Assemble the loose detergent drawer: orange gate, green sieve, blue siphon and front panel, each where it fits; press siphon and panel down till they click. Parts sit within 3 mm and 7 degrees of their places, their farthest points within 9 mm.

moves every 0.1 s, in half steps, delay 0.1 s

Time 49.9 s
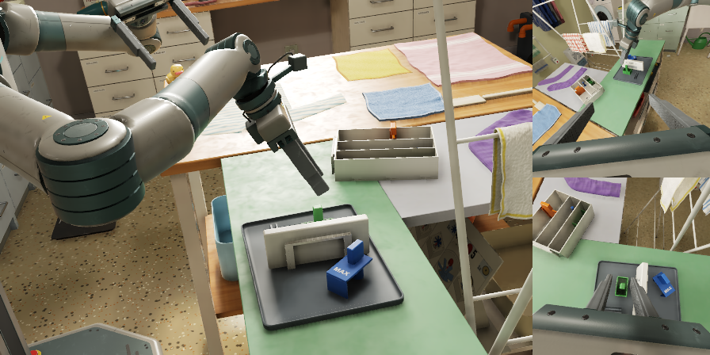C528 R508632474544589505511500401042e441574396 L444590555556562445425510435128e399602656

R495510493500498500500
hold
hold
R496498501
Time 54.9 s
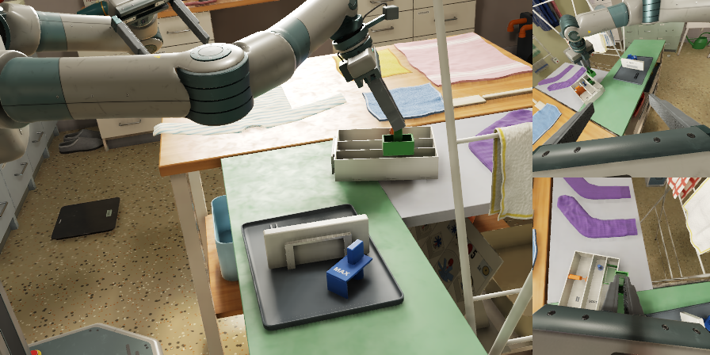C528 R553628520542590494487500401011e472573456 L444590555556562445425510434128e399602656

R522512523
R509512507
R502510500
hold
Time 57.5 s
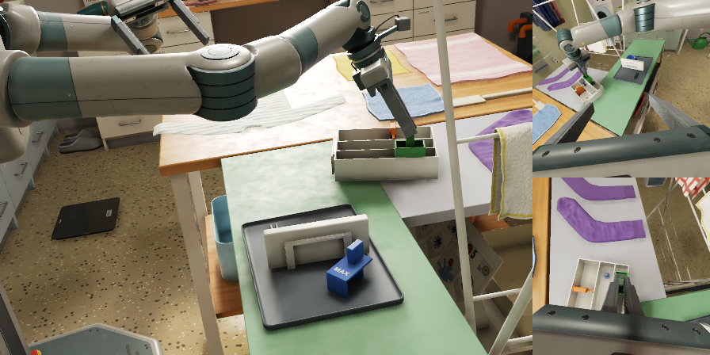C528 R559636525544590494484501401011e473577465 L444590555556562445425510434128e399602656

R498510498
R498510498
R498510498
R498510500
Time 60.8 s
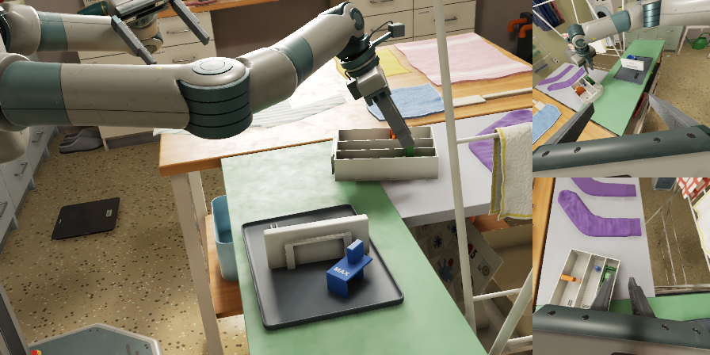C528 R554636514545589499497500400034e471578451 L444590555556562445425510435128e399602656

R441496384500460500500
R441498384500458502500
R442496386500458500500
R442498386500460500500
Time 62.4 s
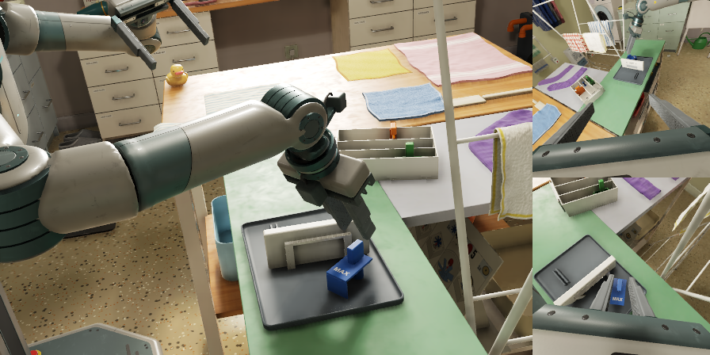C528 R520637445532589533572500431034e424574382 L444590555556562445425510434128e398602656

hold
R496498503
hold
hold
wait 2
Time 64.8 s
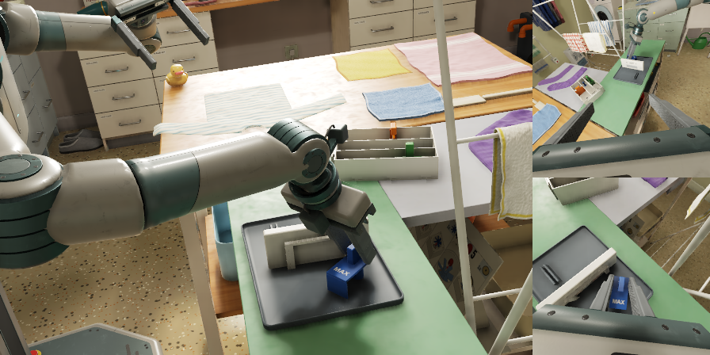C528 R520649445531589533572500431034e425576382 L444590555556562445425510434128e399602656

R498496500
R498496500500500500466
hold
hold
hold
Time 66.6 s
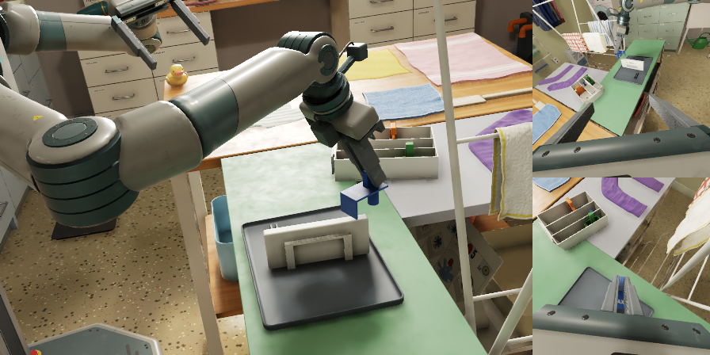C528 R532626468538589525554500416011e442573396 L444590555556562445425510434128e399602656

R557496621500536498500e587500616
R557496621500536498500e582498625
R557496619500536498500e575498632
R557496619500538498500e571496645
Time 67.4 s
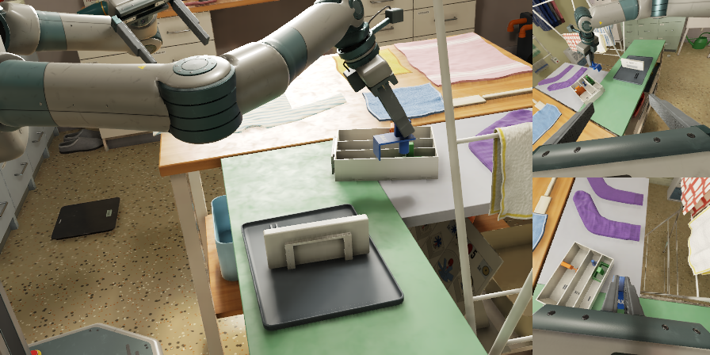C528 R554626510545589505511500401011e469572442 L444590555556562446425510434128e399602656

R551496607500534498500
R543498595500530498500
R529504566500520498500
R516514538500512498500
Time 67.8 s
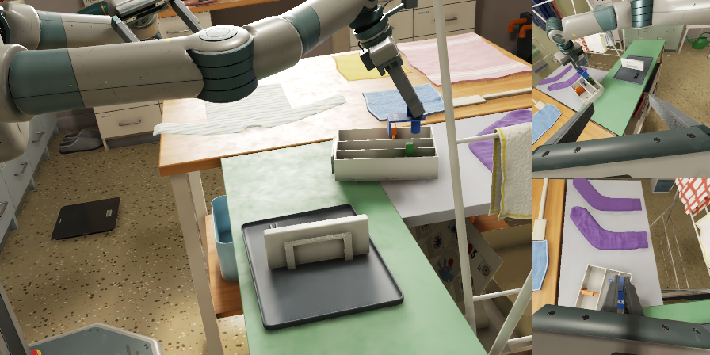C528 R564626530544590495489500401011e473571473 L444590555556562445425510434128e399602656

R506528511
R502538500
R498534498
R498522500
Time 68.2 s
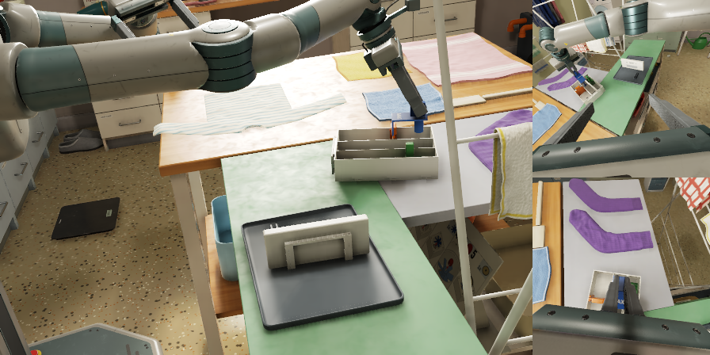C528 R566631535545589492484500401011e472573483 L444590555556562445425510434128e399602656

hold
R496502499
hold
hold
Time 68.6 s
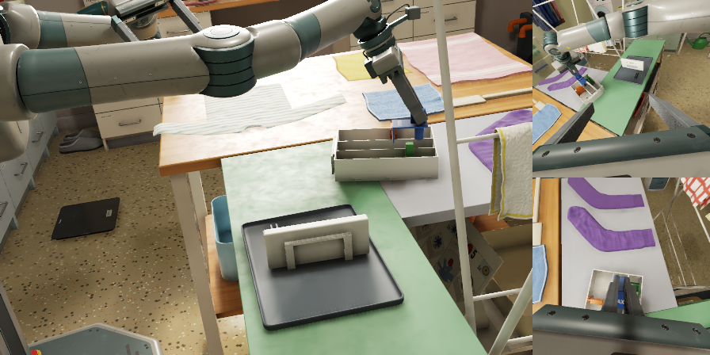C528 R566634535545589493484500401011e472574483 L444590555556562445425510434128e399602656

hold
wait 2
R496498499
R495498497
hold
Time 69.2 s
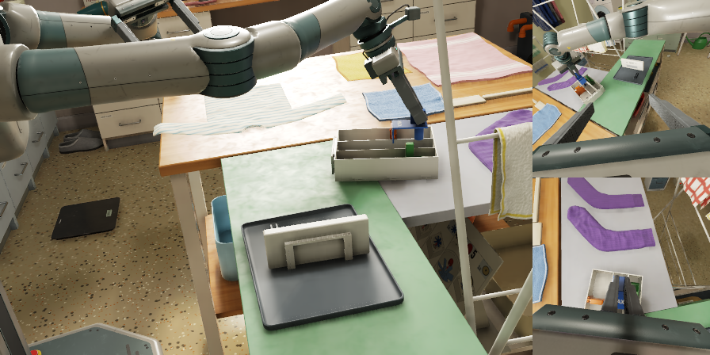C528 R566634535545589493484500401011e472574483 L444590555556562445425510434128e399602656

hold
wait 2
R496498499500500498500
R496500499
R496504499500502498500
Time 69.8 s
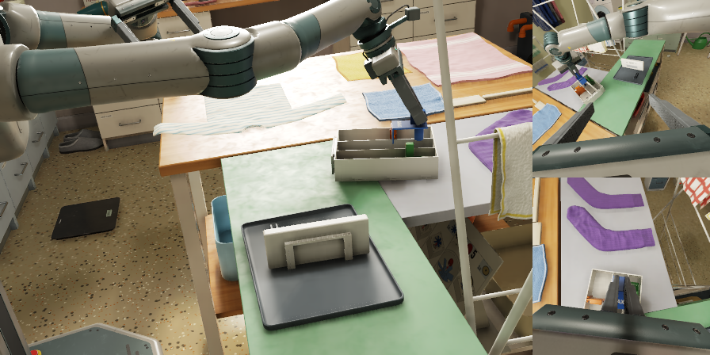C528 R566634535545589493484500401011e472574482 L444590555556562445425510434128e399602656

R498506498
R498508498
R498510498
R496510499
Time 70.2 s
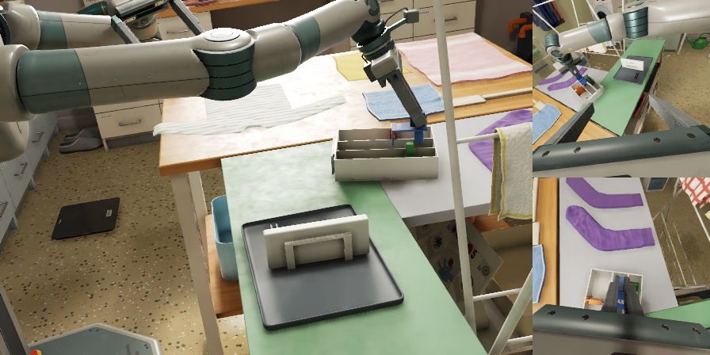C528 R566635535545589492483500401011e472575482 L444590555556562445425510434128e399602656

R496510499
R498508498
R498510498
R498510500
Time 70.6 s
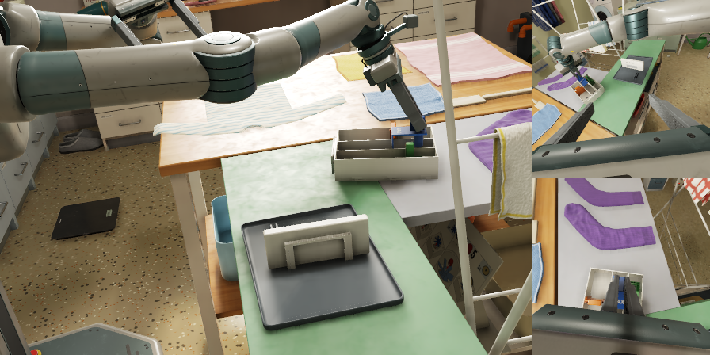C528 R566638535545589492483500401011e472576482 L444590555556562445425510434128e399602656

R496510501
R496510501
R496510499
R496512499
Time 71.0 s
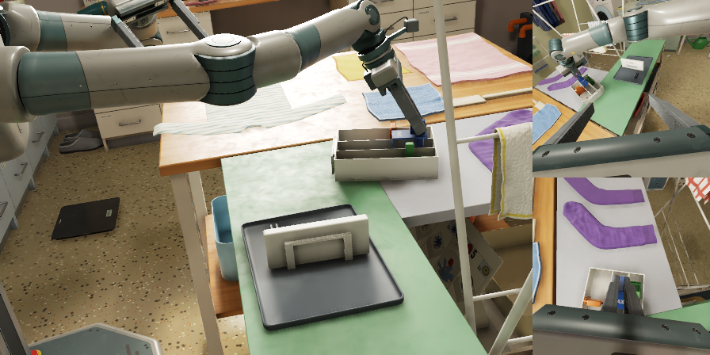C528 R566640535546589492483500401011e472578482 L444590555556562445425510434128e399602656

R498514498
R498510498
R498510498
R496508499
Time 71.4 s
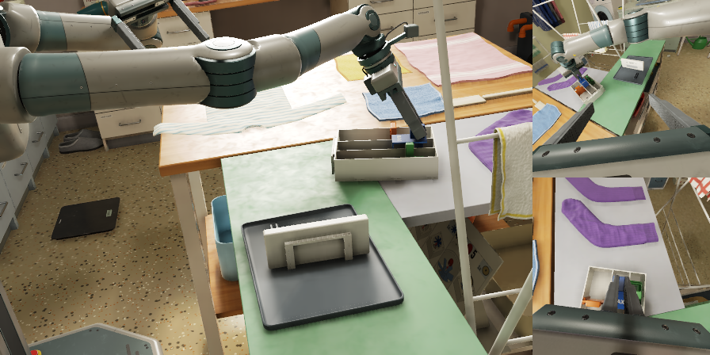C528 R566642535545589492483500401011e472579482 L444590555556562445425510434128e399602656

R496510499
R498510498
R498510498
R498510498
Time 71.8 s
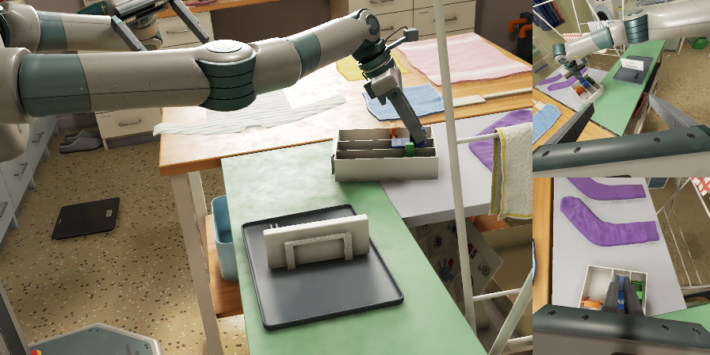C528 R566645535545589492483500401011e472580482 L444590555556562445425510434128e399602656

R496510499
R496510499
R496510499
hold
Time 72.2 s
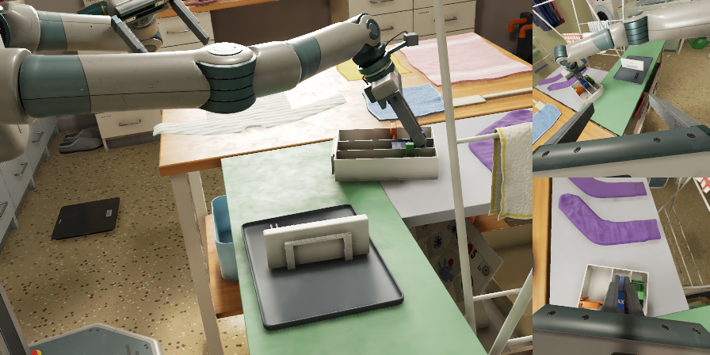C528 R566647535545589492483500401011e472581483 L444590555556562445425510434128e399602656

hold
R498502498
hold
hold
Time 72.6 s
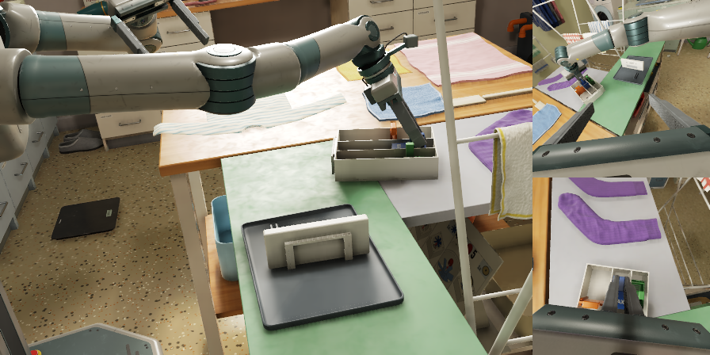C528 R566647535546589492483500401011e472582483 L444590555556562445425510434128e399602656

R498510498
R500520498
R500530498
R502538498
R502546498
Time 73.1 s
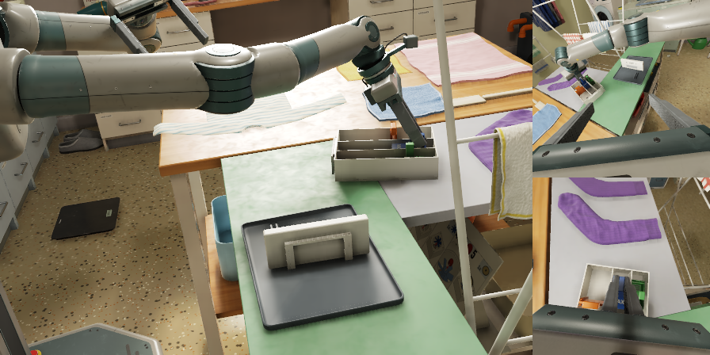C528 R566648535546589492483500401011e472582484 L443590555556562445425510434128e399602656

R504552497
hold
R501550496
R501538496
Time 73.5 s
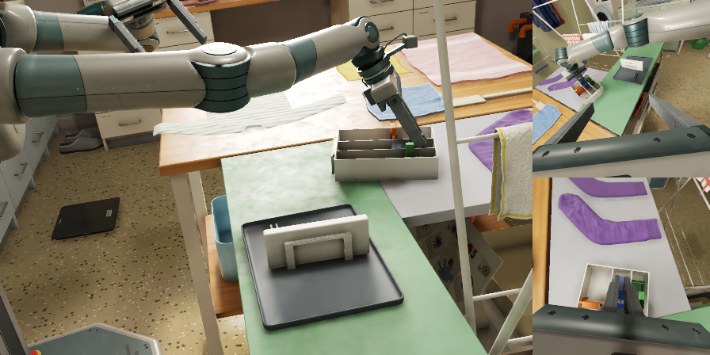C528 R566648535546588492483500401011e471583485 L443590555556562445425510435128e398602656

R499524496
R497510496
R496500499
R496498499
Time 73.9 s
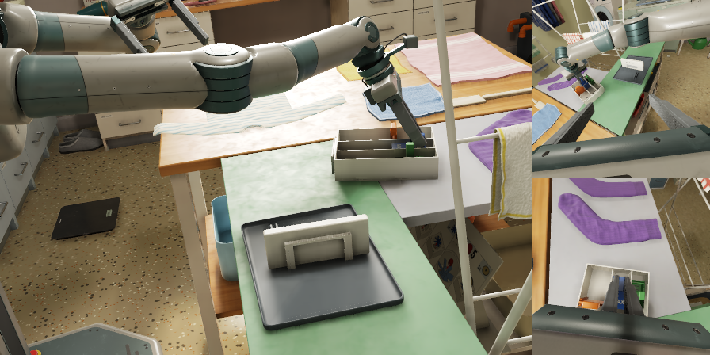C528 R566648535546588492483500401011e471582484 L444590555556562445425510434128e398603656

hold
hold
hold
hold
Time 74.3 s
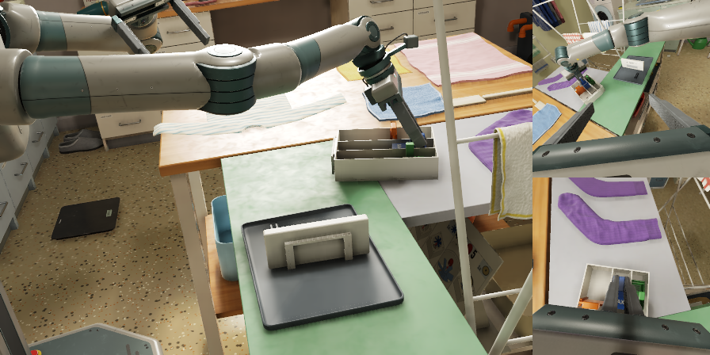C528 R566648535546589492483500401011e472582483 L444590555556562445425510434128e399602656

R496498499500500500510
R496498499500500500504
R496496499
R496488499
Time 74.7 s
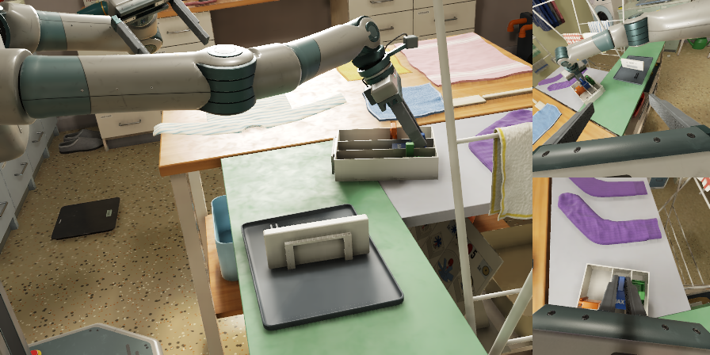C528 R566648535546589492483500401015e472582483 L444590555556562445425510434128e399602656

R498476498
R498456498
R496440499
R493440495
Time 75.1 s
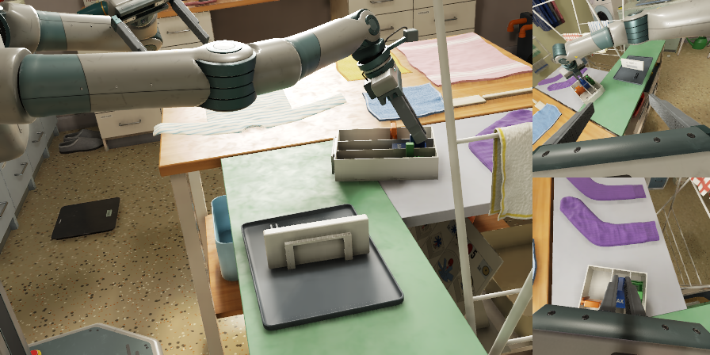C528 R566643535546589492483500401015e472580482 L444590555556562445425510434128e399602656

R486452486500498500500
R470470462500496502500
R452480439500494502500
R432486415500492502500
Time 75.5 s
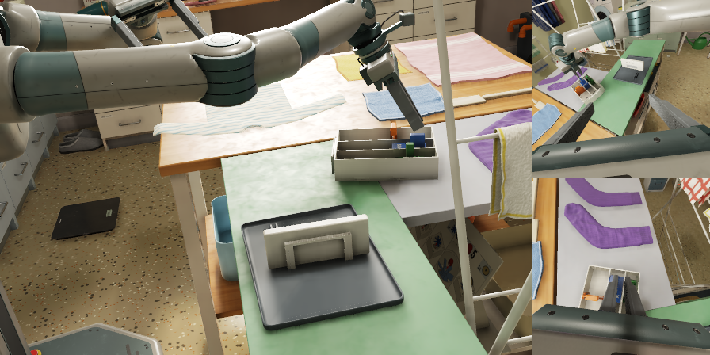C528 R563635531546589493485500401015e473576476 L444590555556562445425510434128e399602656

R420490403500490502500
R415490396501490504500
R413488394501490504500
R413488394501490504500
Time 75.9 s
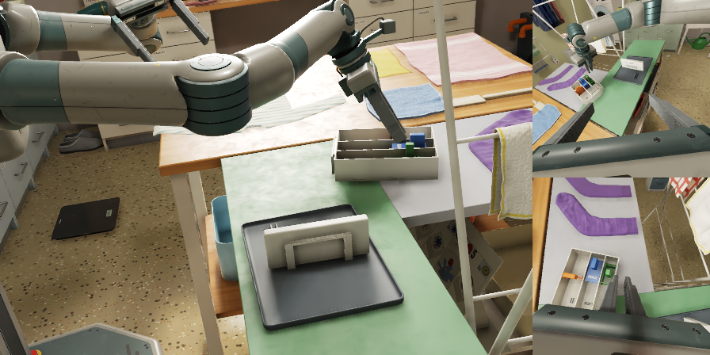C528 R550633514546589496491500400015e471576450 L444590555556562445425510435128e399602656

R413490394501490504500
R413490394501488504500e446492373
R411490394499488504500e441486380
R411488394499490504500
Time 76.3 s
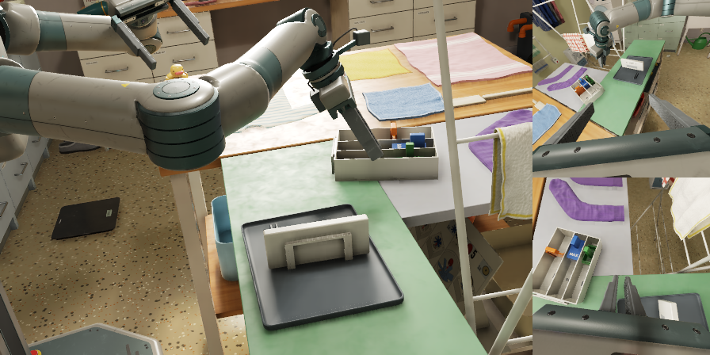C528 R535631495545589499498500400015e462575426 L444590555556562445425510435128e399602656

R411490394499490504500
R413488394501490504500
R413488396501490504500
R416488400499490504500
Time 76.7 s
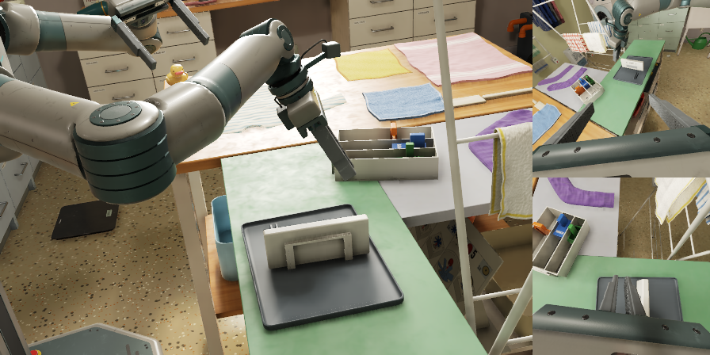C528 R519629476544590502504500400015e449573404 L444590555556562445425510435128e399602656

R421490407498490502500
R438492427498492502500
R455496446
R475502471500498502500
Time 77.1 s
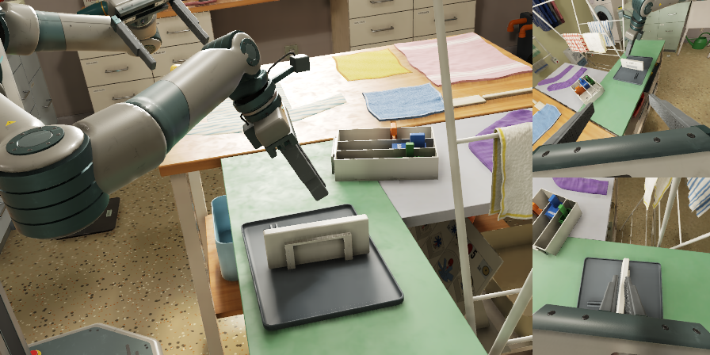C528 R507628461543590504510500400015e433572388 L444590555556562445425510435128e399602656

R488510490
R496512499
R496508501
hold
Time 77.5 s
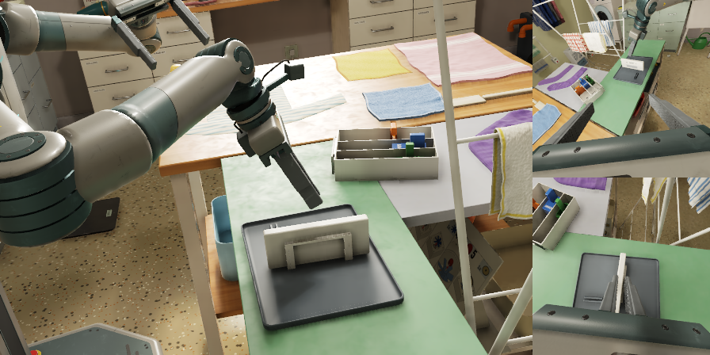C528 R505630458542591504510500401015e429572385 L444590555556562445425510434128e399602656

hold
R498498500
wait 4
R499496504
hold
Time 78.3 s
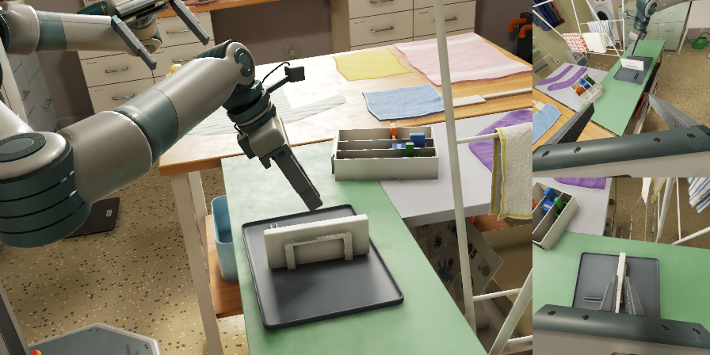C528 R505630458542591504510500400015e429572385 L444590555556562445425510434128e399602656

hold
hold
R498504502500498500525
R496512503
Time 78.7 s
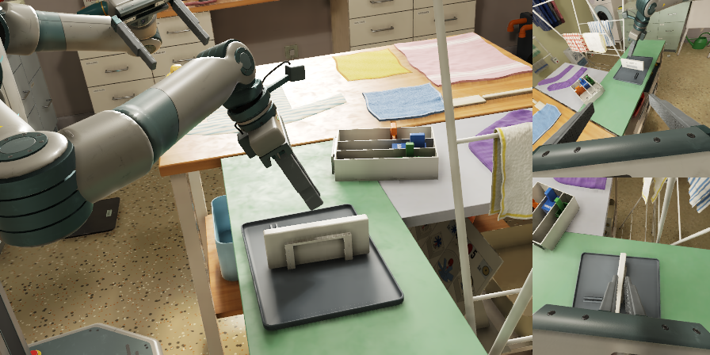C528 R505630458542591504510500400015e429572385 L444590555556562445425510434128e399602656

R496520503
R496524503
R498528502
R498532502
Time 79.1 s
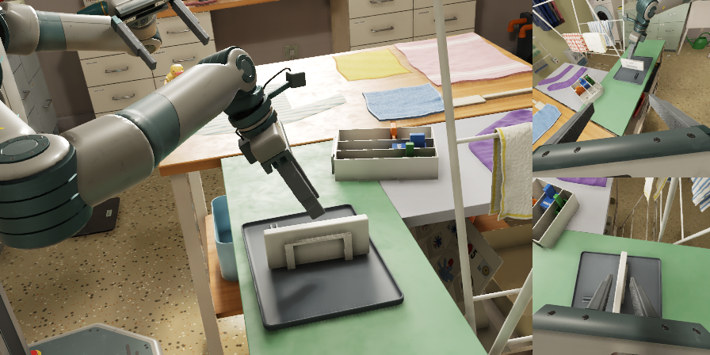C528 R505634459542591505511500401040e429573385 L444590555556562445425510434128e399602656

R498532502
R498532500
R498530500
R496526501
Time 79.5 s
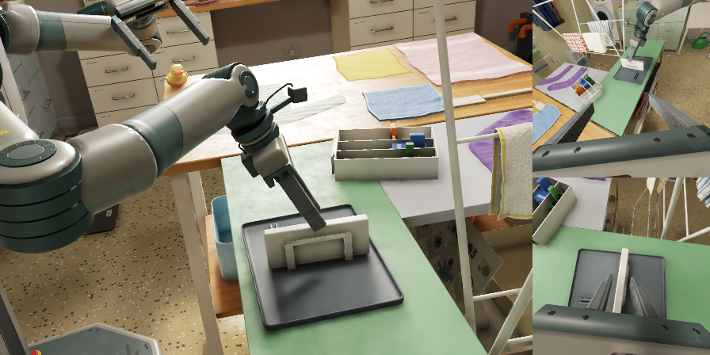C528 R505640459542591504511500401040e429574385 L444590555556562445425510434128e399602656

R496520501
R498514500
hold
R498502502
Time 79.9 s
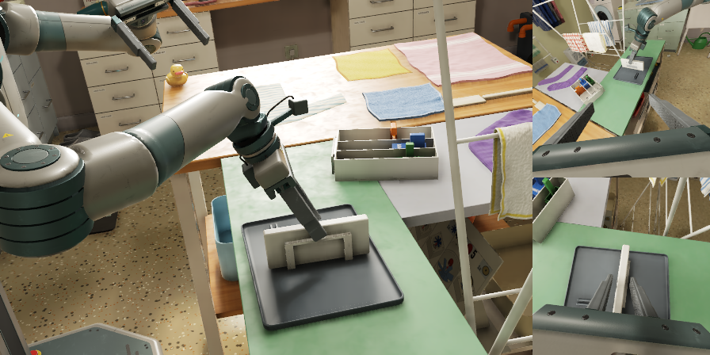C528 R505644459542591504511500401040e429576385 L444590555556562445425510434128e399602656

hold
hold
hold
R496498501500500500460
hold
